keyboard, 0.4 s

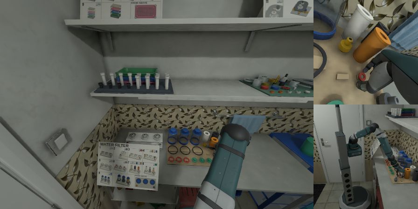R 502 823 566, 0 100 0, 62 0 79, 16, tips 15 25 124, 15 69 125, 6 43 74. Base. Camera 847, 0 50 86, 100 0 0

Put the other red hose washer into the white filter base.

> x7 thumb 0 4 0 index 1 -6 0
